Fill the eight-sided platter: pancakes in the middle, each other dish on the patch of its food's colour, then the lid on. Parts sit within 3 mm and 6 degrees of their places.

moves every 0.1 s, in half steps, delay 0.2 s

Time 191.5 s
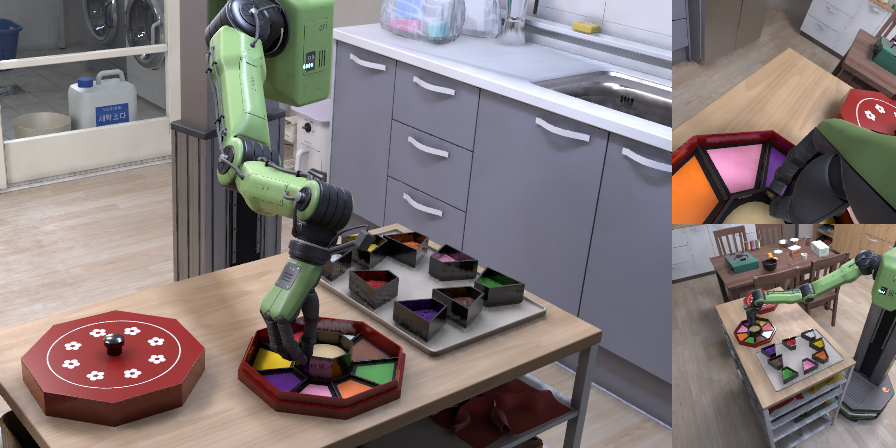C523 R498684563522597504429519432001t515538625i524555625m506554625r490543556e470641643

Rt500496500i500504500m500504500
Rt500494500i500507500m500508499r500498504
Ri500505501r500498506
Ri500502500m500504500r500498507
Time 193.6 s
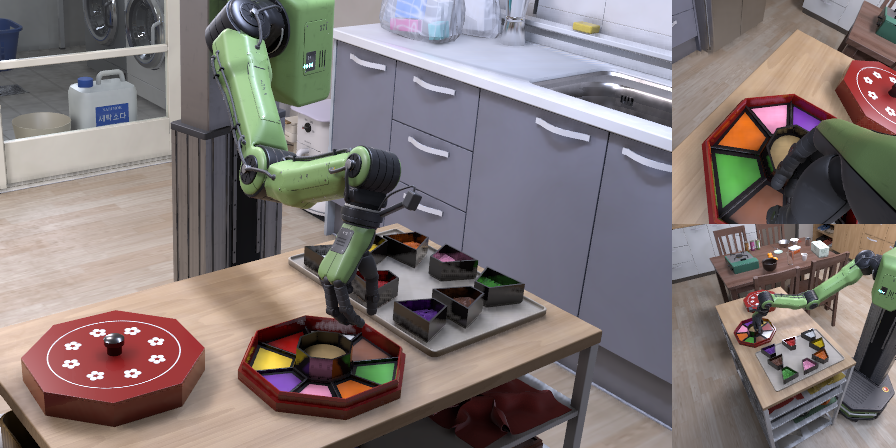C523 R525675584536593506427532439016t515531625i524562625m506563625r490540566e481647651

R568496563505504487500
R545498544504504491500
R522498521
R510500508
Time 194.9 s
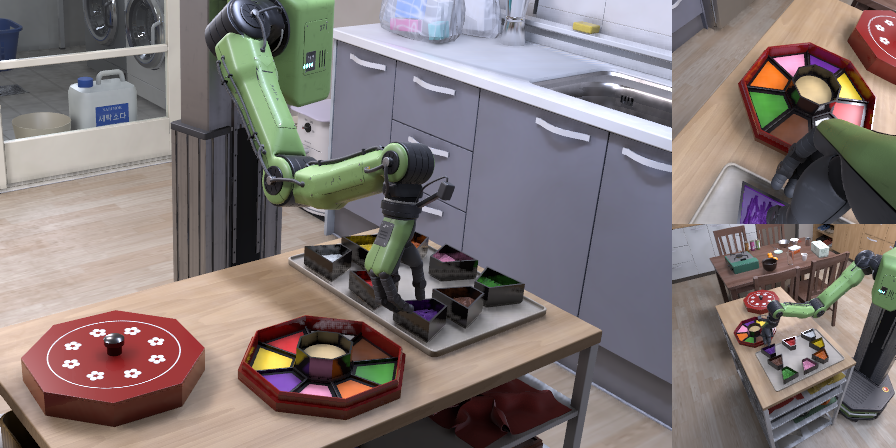C523 R540680599545589510428542445016t515531625i524562625m506563625r490540566e488652659

hold
hold
Rt500505500i500497500m500496500
Rt500506500i500496500m500495500
Rt500506500i500496500m500495500
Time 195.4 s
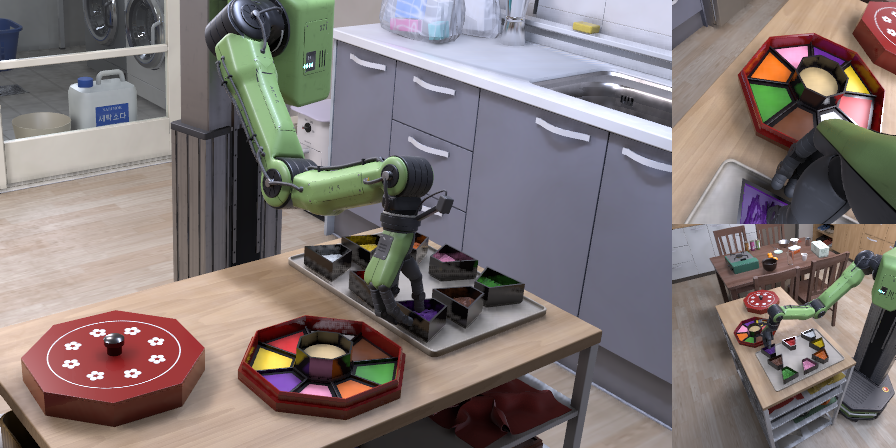C523 R541683599545589509429542444015t515532625i524562625m506562625r490540566e488654659

Rt500506500i500496500m500495500
Rt500505500i500496500m500495500
Ri500495500m500497500
Rt500500499i500495500m500500499
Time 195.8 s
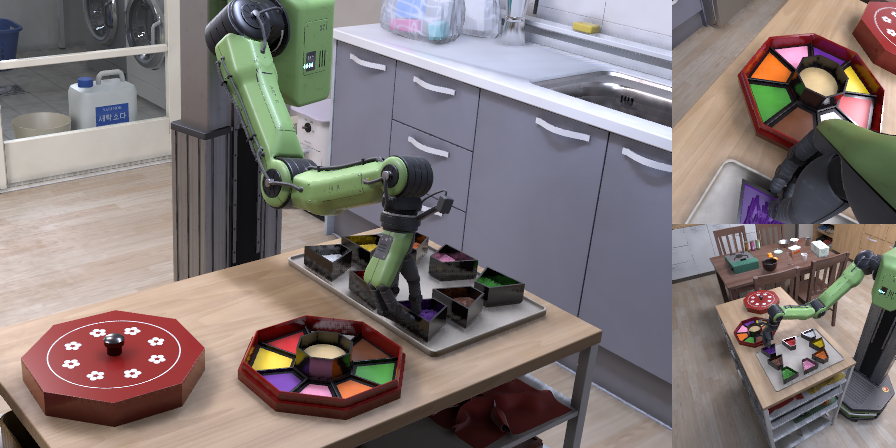C523 R540683599545589509429542444003t515538625i524556625m506557626r490540566e488654659

Rt500504499i500499500m500498499
Rt500509497i499499499m500496498
Rt501514496i499498498m500494498r500500497
Ri499497498
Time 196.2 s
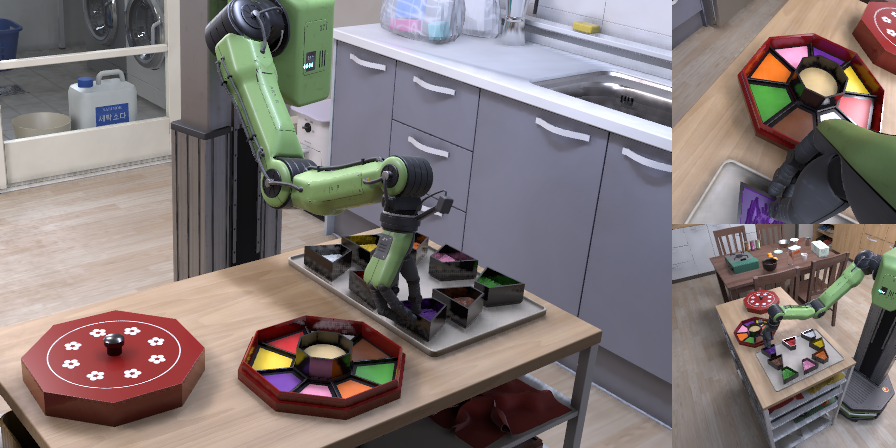C523 R540683599545589509429542444002t515539625i524554626m506556625r490540566e488654659

Rt501510497i499495498r500500497
Rr500500497
hold
Rr500500497
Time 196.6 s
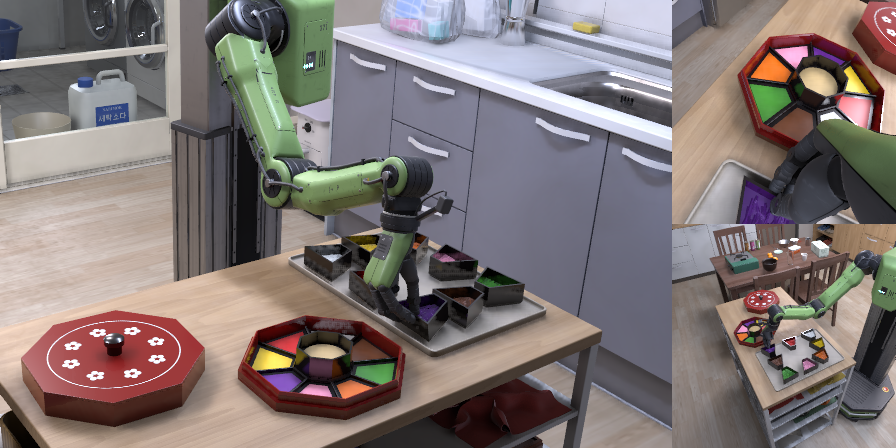C523 R540683599545589509428542444000t515541625i524555625m507556626r490540562e488654659

hold
Rr500501497
hold
hold
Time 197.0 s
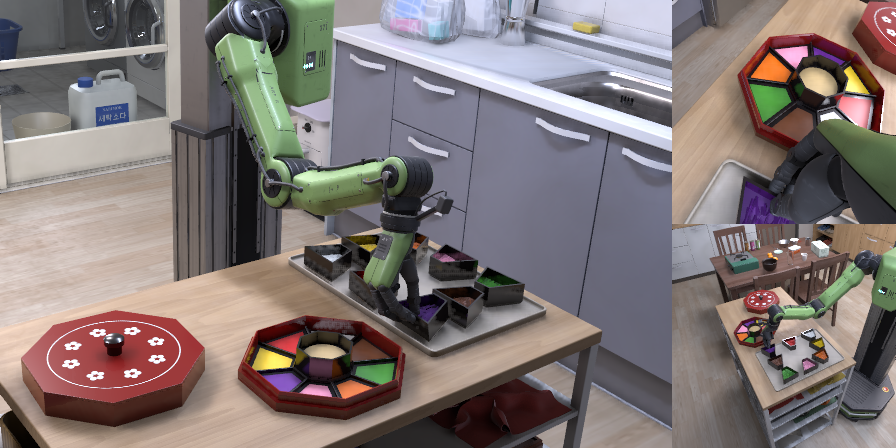C523 R540683599545589509429542444000t515541625i524555625m507556626r490541559e488654659

Rr500501499
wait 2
R502482501r500501499
R502462501
R500442500
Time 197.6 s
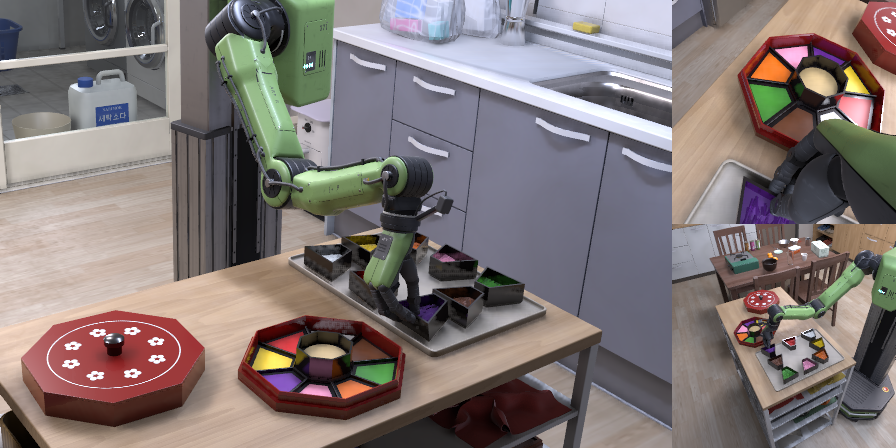C523 R540682599545589509428542444000t515541625i524555625m507556626r490542556e488653659

R496436499
R481450484495496502500
R459470467491492505500
R435490446489490511500
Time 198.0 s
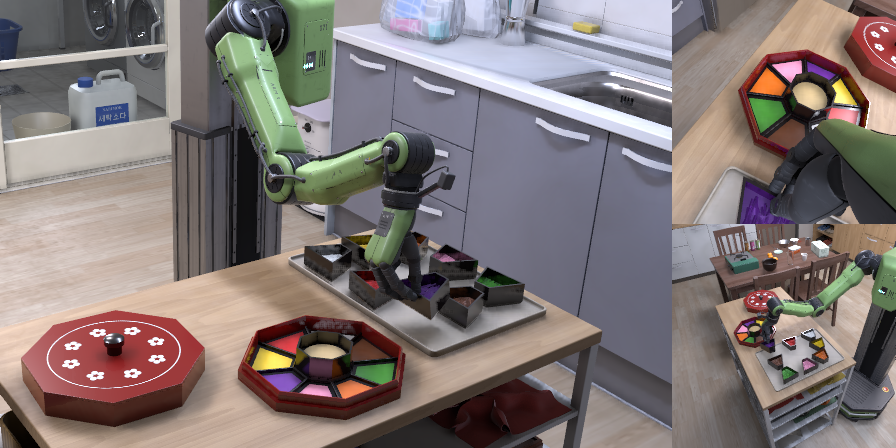C523 R539671597545589508429541443000t515541625i524555625m507556626r490543556e488650656

R420496430490488515500
R413496416489488517500
R414492408490490515500
R419492401493496512500
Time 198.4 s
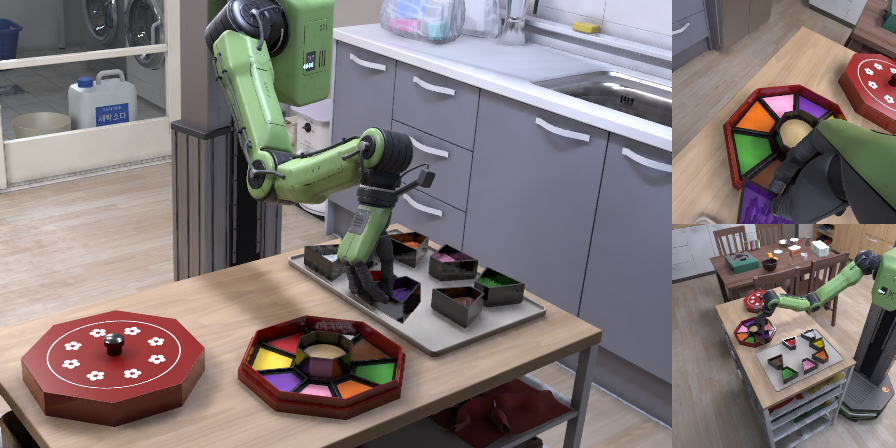C523 R523670584535594505430529435000t515541625i524555625m507556626r490543556e479647650

R424494399495500507500
R424496403497504503500
R425500417495504502500
R438500439
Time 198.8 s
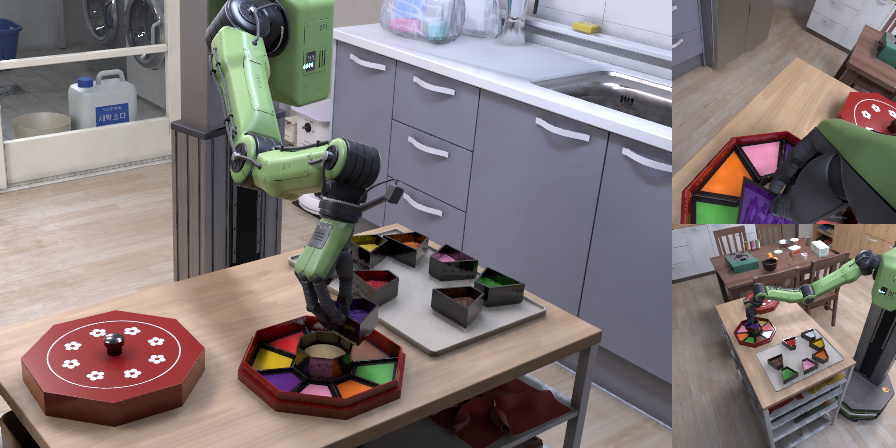C523 R507669563529596502429523433000t515541625i524555625m507556626r490543556e474636642

R457500462496502500500
R479500483
R493500495
hold
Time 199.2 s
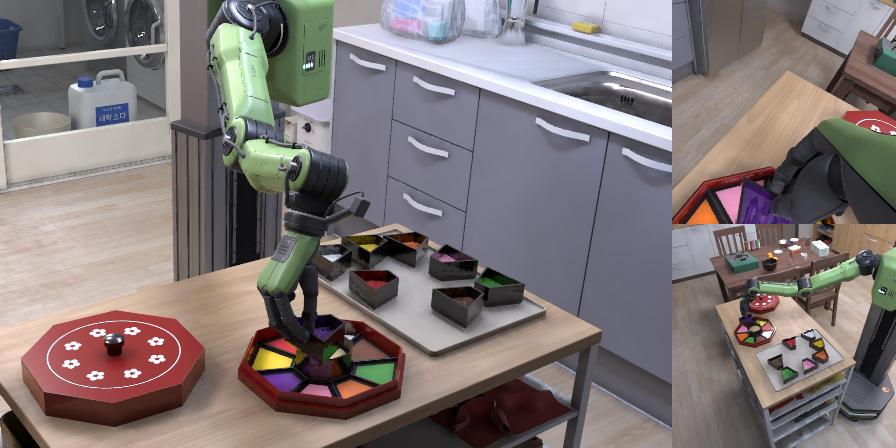C523 R497669554529596500428521434000t515541625i524555625m507556626r490543556e472630638

hold
B500500496
B500500484
B500500473
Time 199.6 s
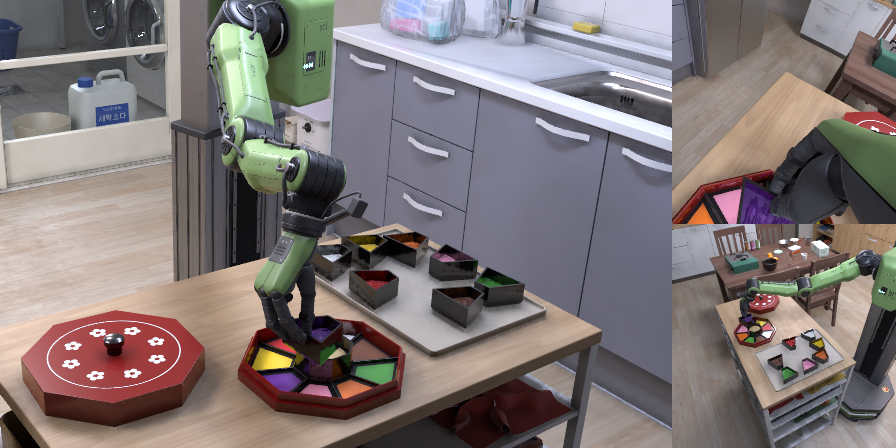C523 R497669553529596499428521434000t515541625i524555625m507556626r490543556e471630638

R496498499 B500500472
hold
R504498501
hold
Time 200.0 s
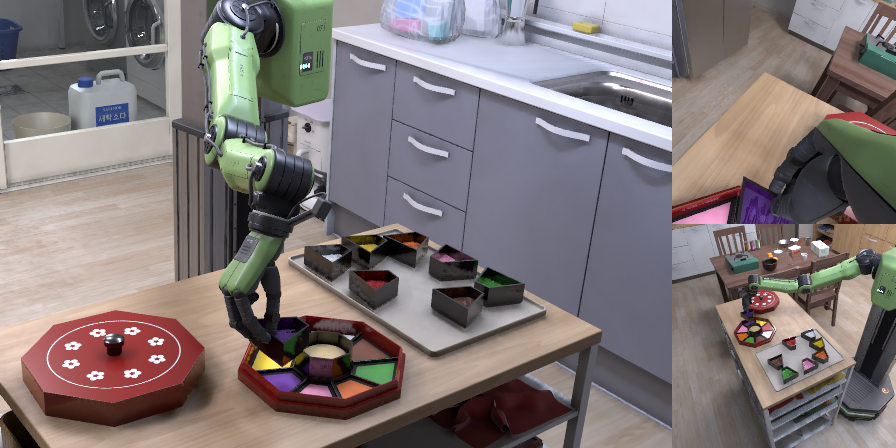C523 R482669552529596497424521439000t515541625i524555625m507556626r490543556e463630638

hold
hold
hold
hold
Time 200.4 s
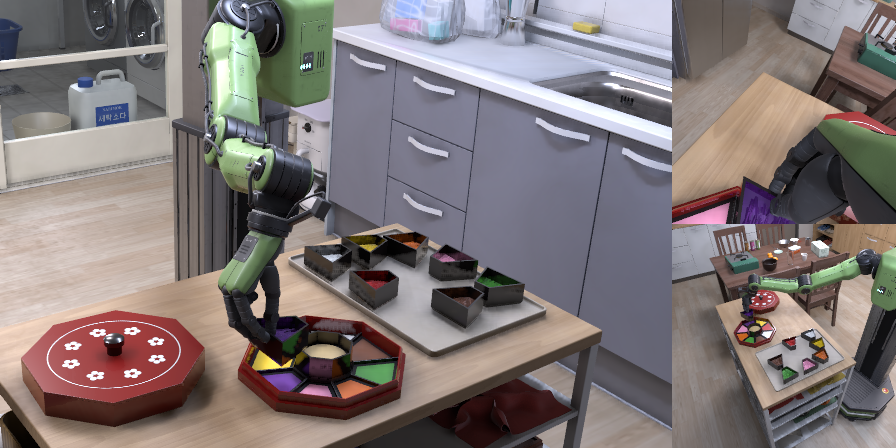C523 R484669552528596497424521438000t515541625i524555625m507555626r490543556e464630639

hold
R500514500
R500530500
R500546500
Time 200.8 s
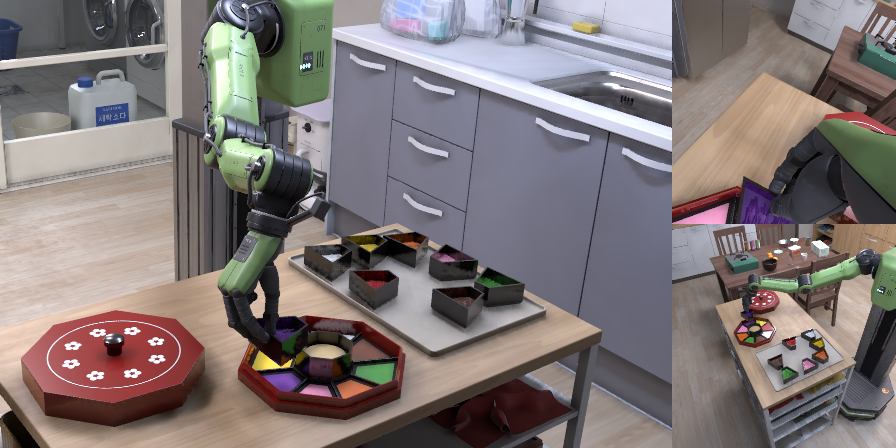C523 R484670552528596497424521438000t515541625i524555625m507555626r490543556e464630639

R500550500
R500544500
R500530500
R500522500
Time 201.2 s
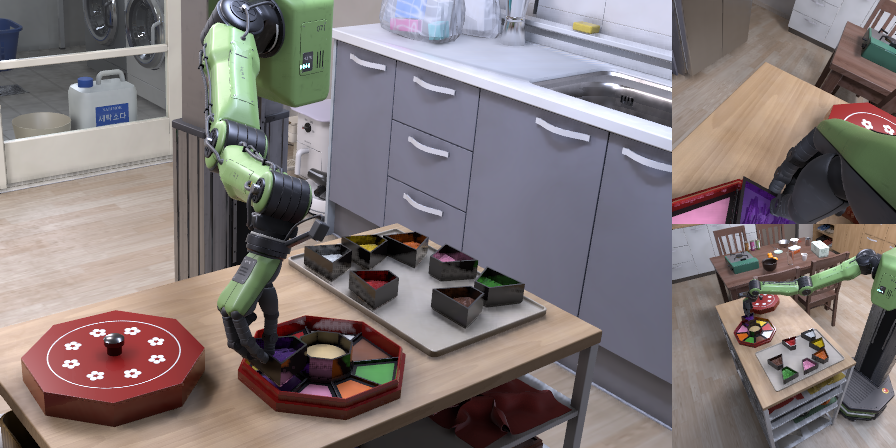C523 R484679552528596498424521438000t515541625i524555625m507556626r490543556e465633640

R500518500
hold
R502502501
hold
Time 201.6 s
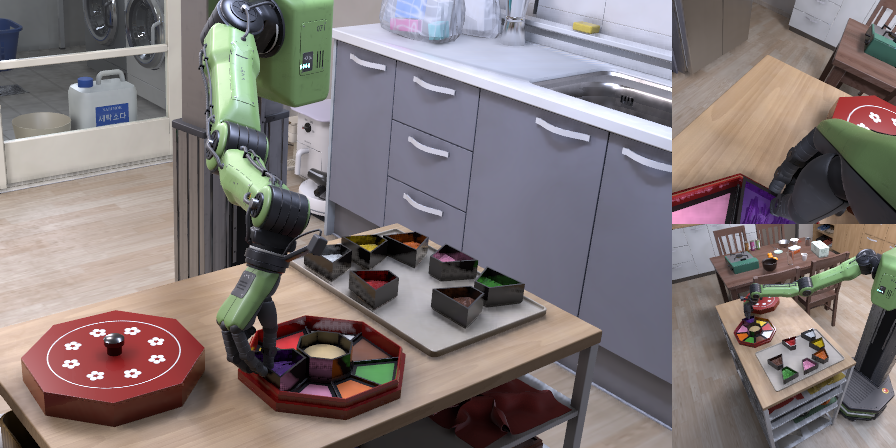C523 R484683552529596497424521438000t515541625i524555625m507555625r490543556e465633640

hold
Rt501507498i499496499m499496498
Rt500502499i500499499m500499499
Rt500499500i500501500m500501500
Rt500498500i500502500m500502500
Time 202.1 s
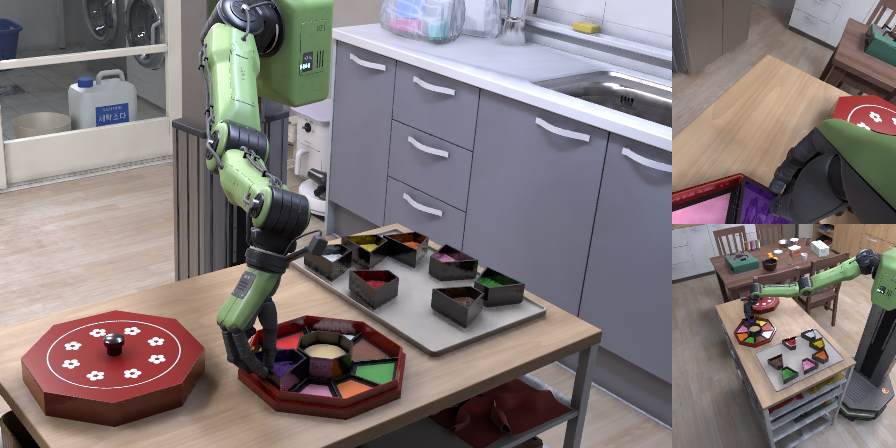C523 R484683552529596497424521438000t515540625i524555625m507555625r490543556e465633640

R500500500t500497500i500504500m500504500
Rt500496500i500505500m500505500
Rt500492499i500506500m500509500r500498504
Rt500494500i500503501m500508501r500497506
Rt500496500m500503501r500498508
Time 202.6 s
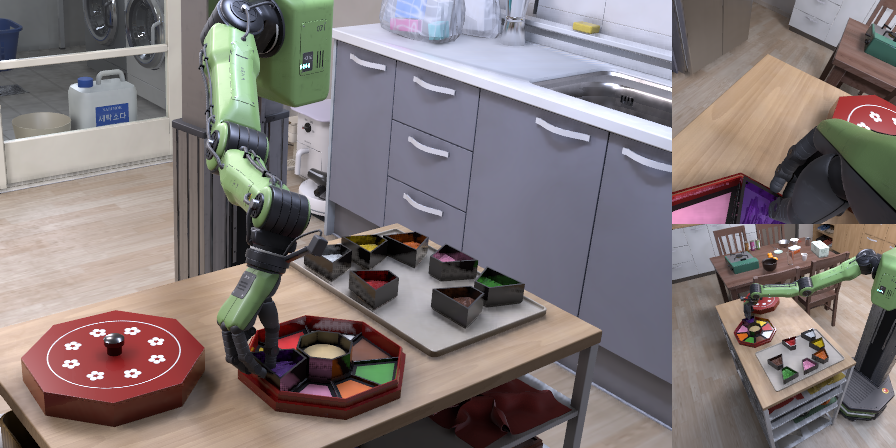C523 R484683552529596497424521438009t515536625i524560625m507559625r490543556e465633640

Rm500499500
Rm500498500r500500504
Rm500498500
Ri500500499
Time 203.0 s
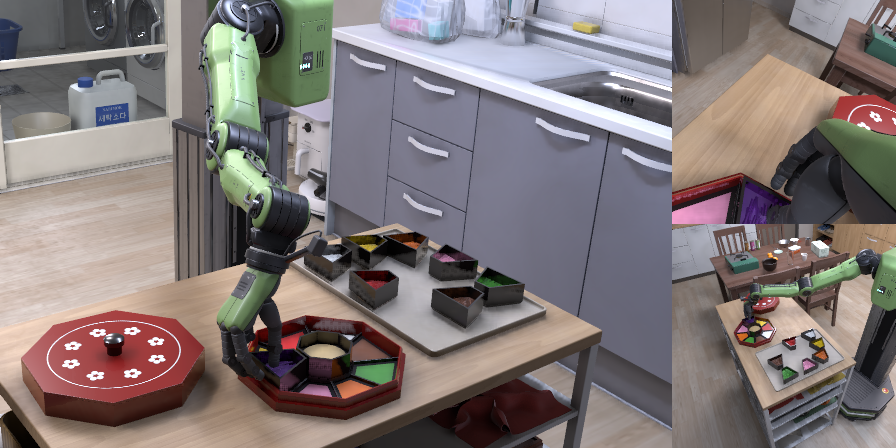C523 R484683552529596497424521438017t515531625i524562626m507564625r490540564e465633640

hold
hold
R500482500i500501500
R502466501
R509458506503490503500
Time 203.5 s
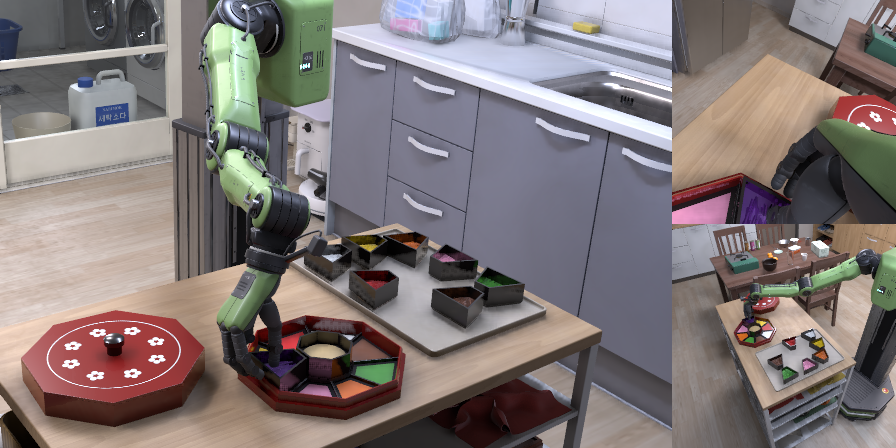C523 R484682552529596498424521438017t515531625i524562625m507563626r490540566e465633640

R518466514508478507500
R530478523515464512500
R540494531518452514500
R546500535521444517500
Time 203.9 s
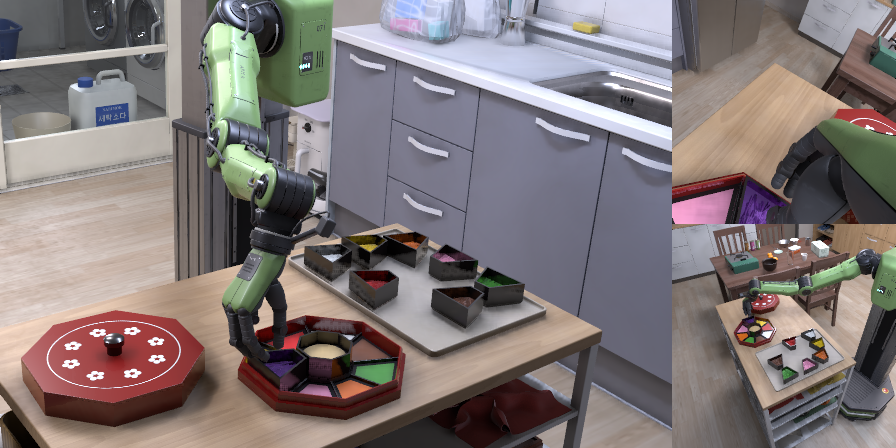C523 R487675555524597506433521429017t515531625i524563625m507562626r490540566e466632639

R547500538521438517500
R548498541521436517500
R548498541522436515500
R550498541520436514500
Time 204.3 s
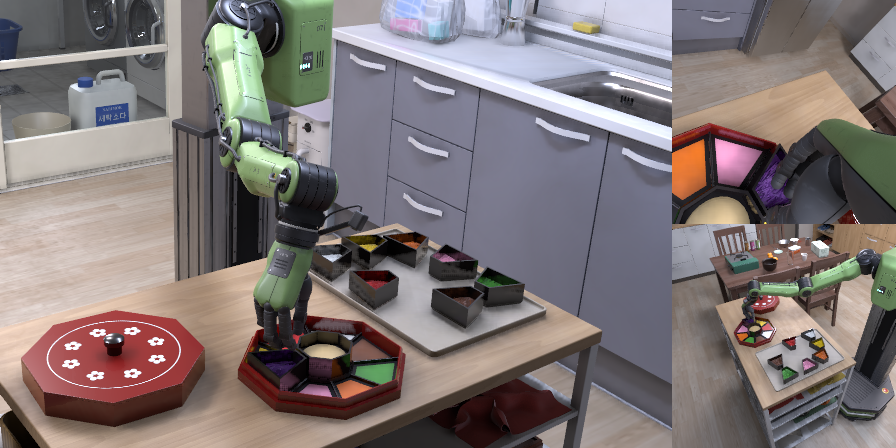C523 R496675563505596527465527410017t515531625i524563625m507562626r490540566e472631640

R548498541520434514500
R548498542518434514500
R548498542519434512500
R548500542519434512500
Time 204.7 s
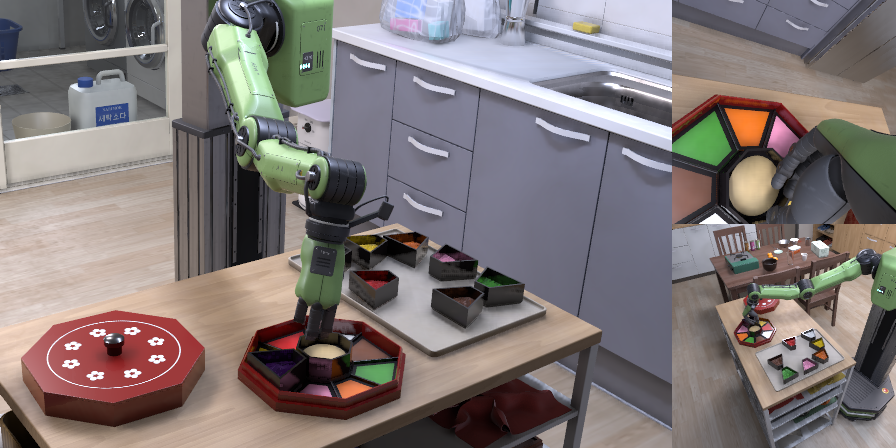C523 R505675572480591537504538408017t515531625i524563625m507562626r490540566e479629642

R546498542517434511500
R544498541518434509500
R544498541518434509500
R544498541518434509500
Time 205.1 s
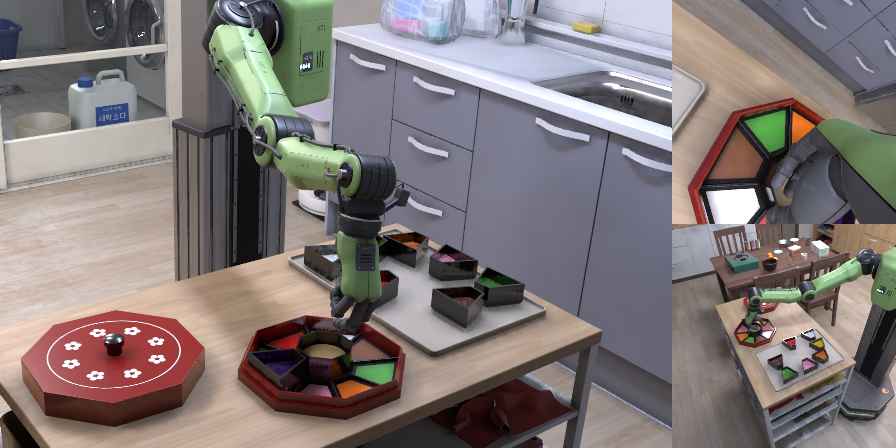C523 R513674581456584532542551425017t515531625i524563625m507562626r490540566e486629644

R545498544516432508500
R544498541517432507500
R544498541517434507500
R542498540517434507500
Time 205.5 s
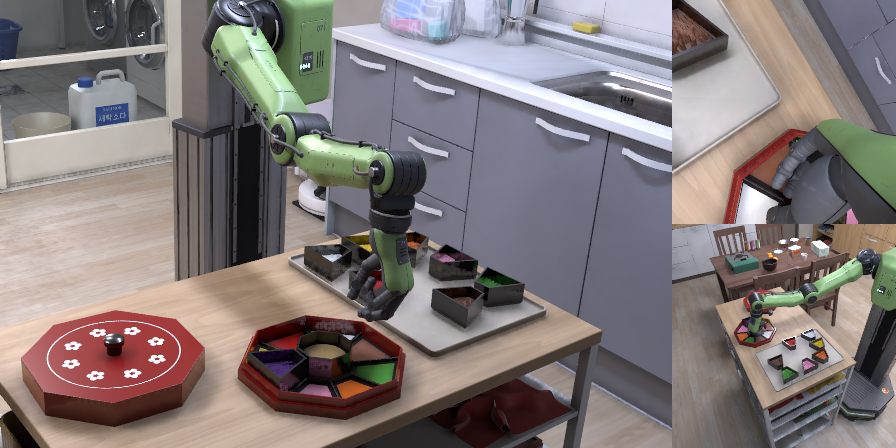C523 R522674589439577516567562459017t515531625i524563625m507562626r490540566e493628648

R540500540517434505500
R540500540517432505500
R542500540516432504500
R542500540516432502500
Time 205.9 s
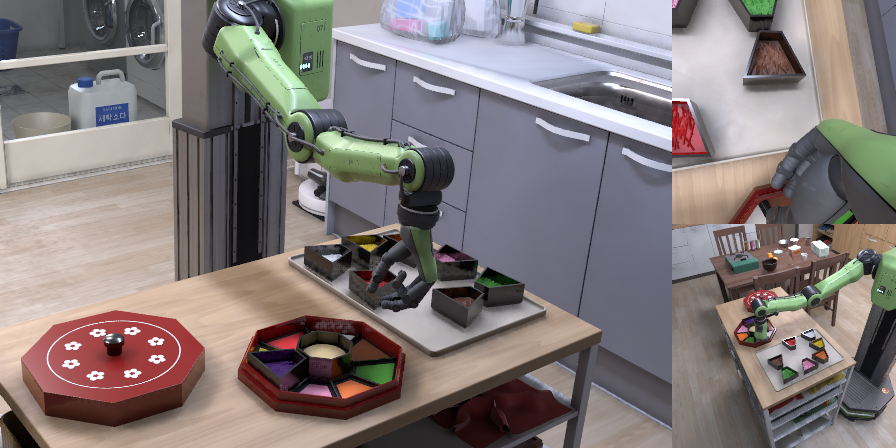C523 R530673596433574494574567501017t515531625i524563625m507562626r490540566e500627651

R541500538518434503500
R541500538516434502500
R540500540517432500500
R538502539517432500500
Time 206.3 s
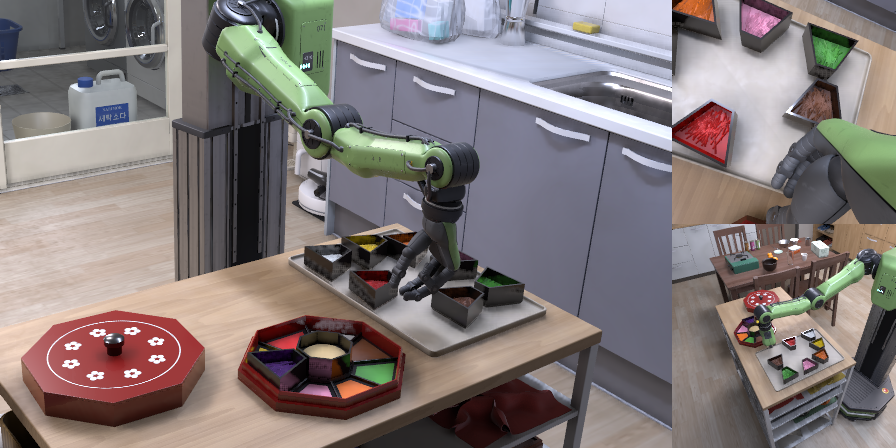C523 R538674603439575475565566538017t515531625i524563625m507562626r490540566e505626654

R539502537517432500500
R538502539518434498500
R538500539518434498500
R538500539518434498500
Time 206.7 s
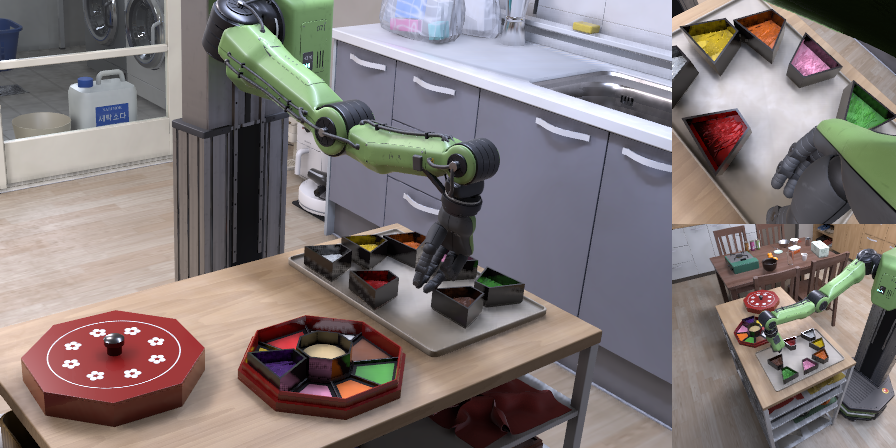C523 R548674611459580456533558575017t515531625i524563625m507562626r490540566e511626660

R538500539519434497500
R537502538517436496500
R533502537517440496500
R524502527512456496500
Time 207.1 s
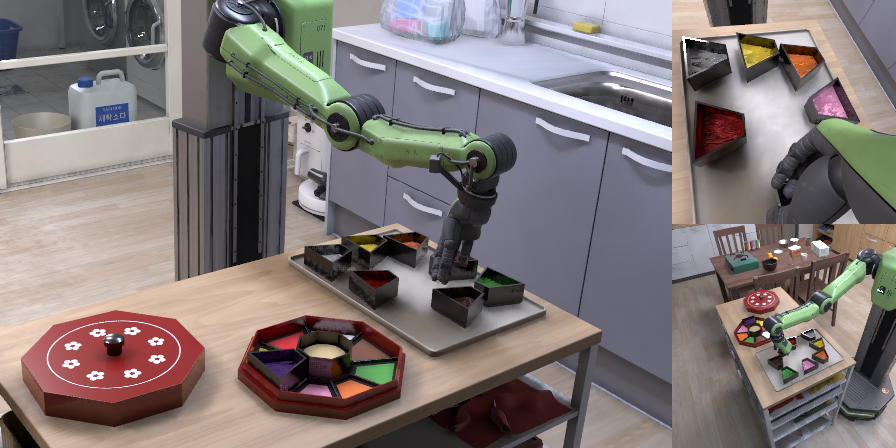C523 R556675619482587453495547588017t515531625i524563625m507562626r490540566e516624664

R515500517508472497500
R506500507504486500500
R503500503
R502500501500500500500
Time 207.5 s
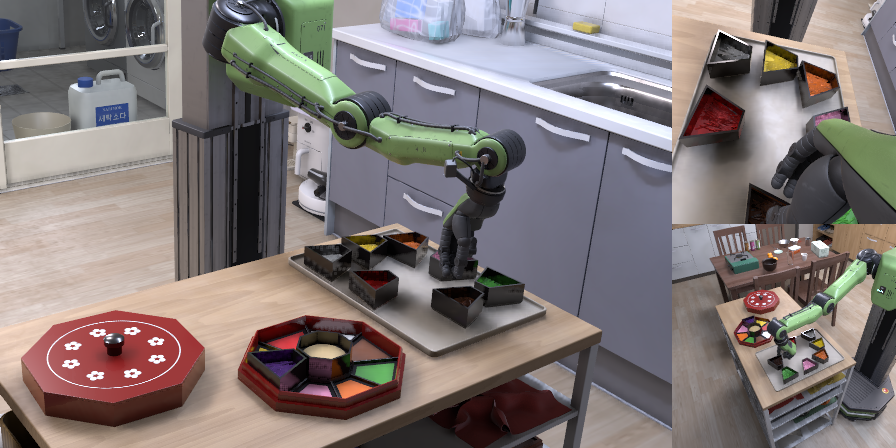C523 R560675623495590456475541588017t515531625i524563625m507562626r490540566e518623666

hold
hold
R497504501
R497512501499500497500
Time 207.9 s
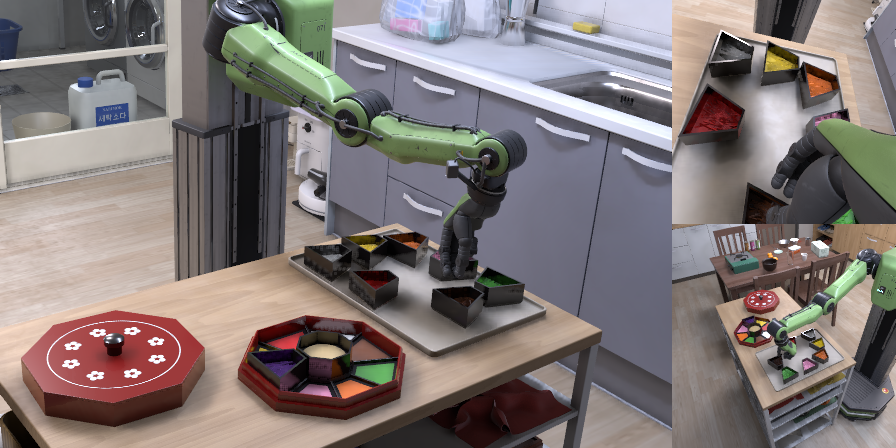C523 R561675623495590456475541588017t515531625i524563625m507562626r490540566e518623666

R497526501
R497538501499500497500
R499538502
R499532502
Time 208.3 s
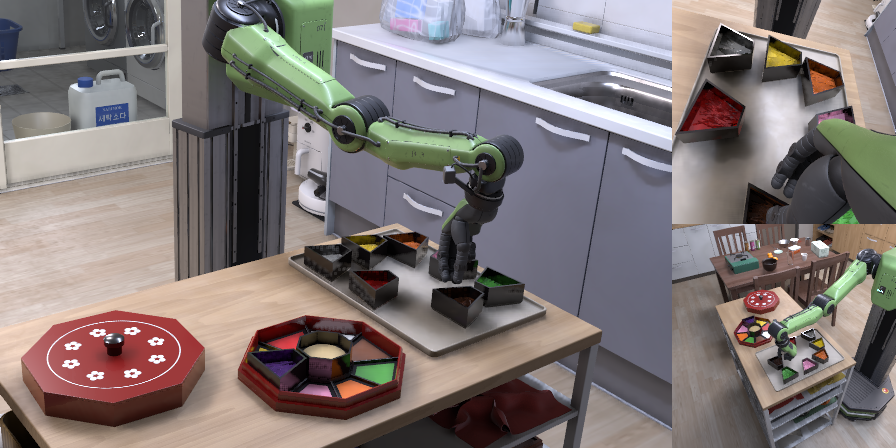C523 R560680623496590456476542587017t515531625i524563625m507562626r490540566e517627667

R500516500
hold
hold
Rt500505500i500496500m500495500
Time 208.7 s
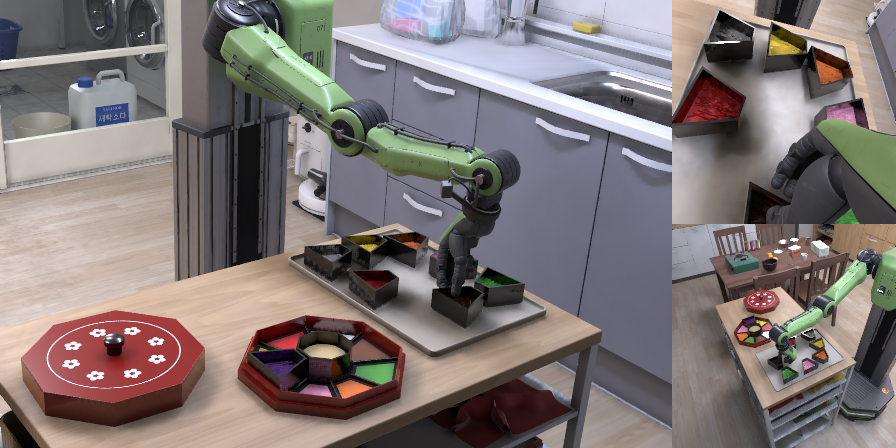C523 R560684623496590456476542587017t515531625i524563625m507562626r490540566e516628667

Rt500506500m500494500
Rt500506500i500495500m500494500
Rt500506500i500495500m500494500
Rt500505500i500495500m500494500
Rt500501499i500495500m500499499
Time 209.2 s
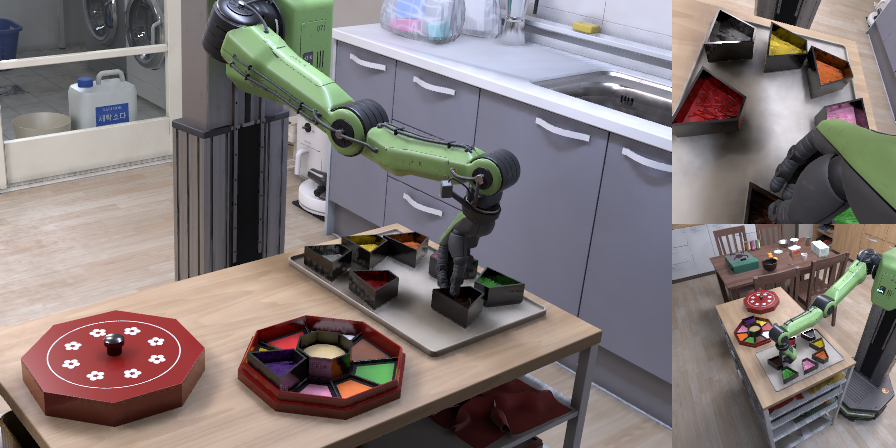C523 R560684623496590456476542587005t515537625i524557625m507556626r490540566e516628667

Ri500495500
Rt500508498i499499499m499496498
Rt501513497i499499499m499493498r500501498
Rt501514496i499499498r500500497
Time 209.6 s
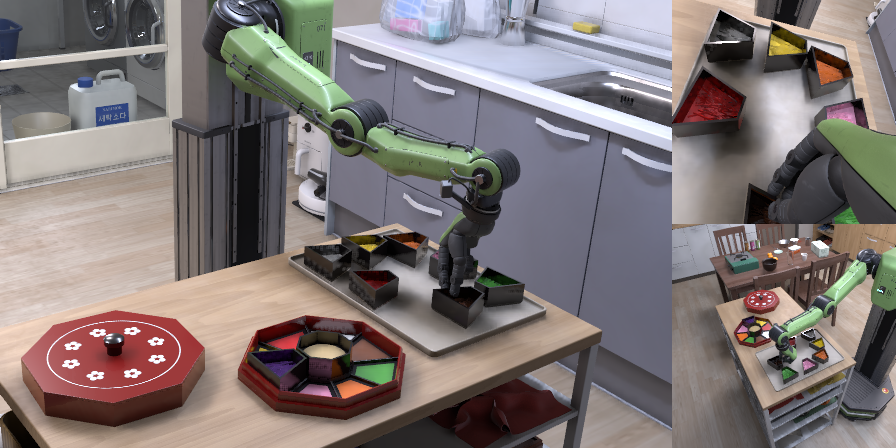C523 R560684623496590456476542587002t515537625i524553626m507555626r490540566e516628667

Ri499496498m500493497r500500497
Rt501510497i499494498r500500497
Rm499493497r500500497
hold
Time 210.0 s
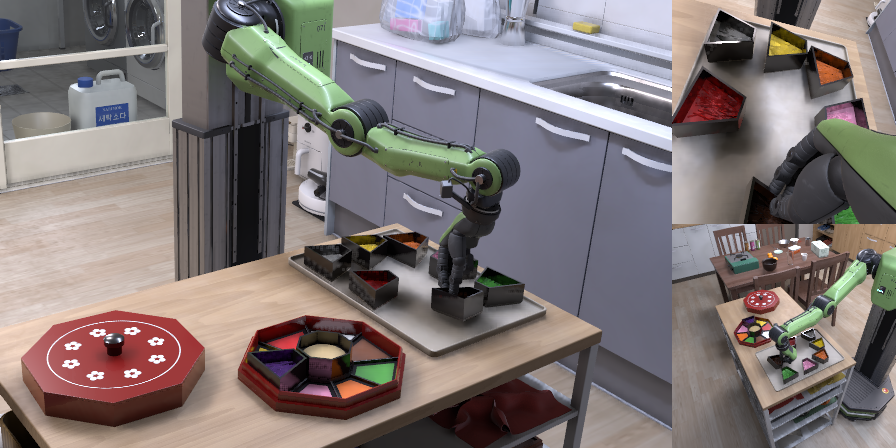C523 R560684623496590456476542587000t515540624i524555625m507554626r490540562e516628667

Rr500501497
R500496500
R500482500
R500466500m500494497r500501498
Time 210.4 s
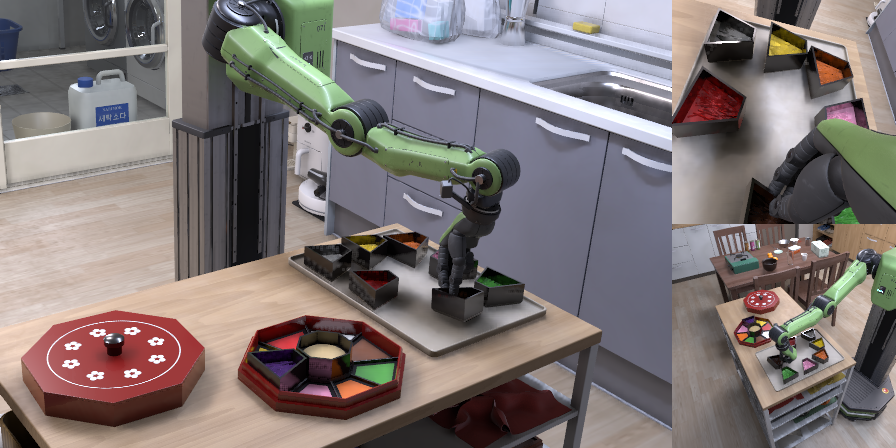C523 R560684623496590456476542587000t515539625i524554625m506553626r490541559e516628667

R503452499502500501500
R504446500503500503500
R507450505502504505500
R513462511500510504500
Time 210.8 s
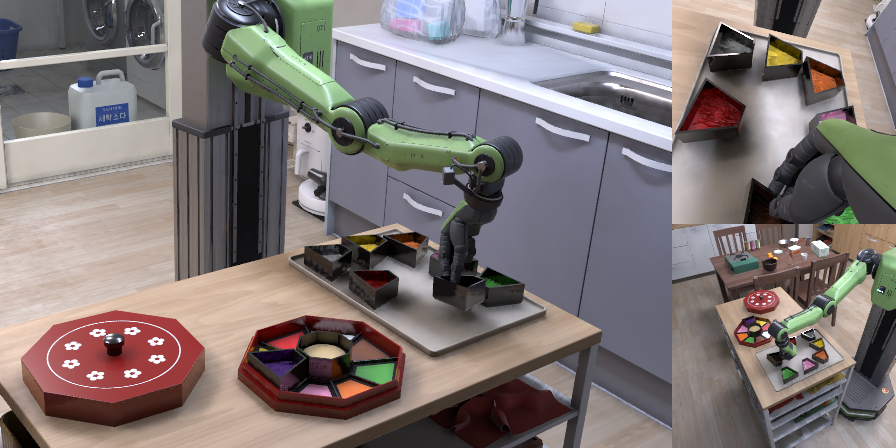C523 R560675623495590456475541588000t515539625i524554625m507553626r490542557e517625667

R523480528495522502500
R536496546490534498500t500511496r500501499
R546504563487548495500
R550504574486560492500
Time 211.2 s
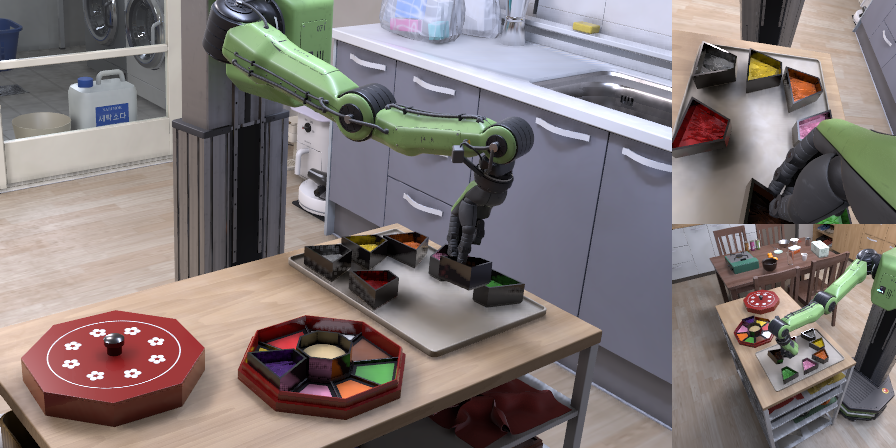C523 R565670628488588455487544589000t515539625i524554625m507553626r490543556e520622669

R548500575487566489500
R542500568490568487500
R536496561493568486500
R531496553497568486500
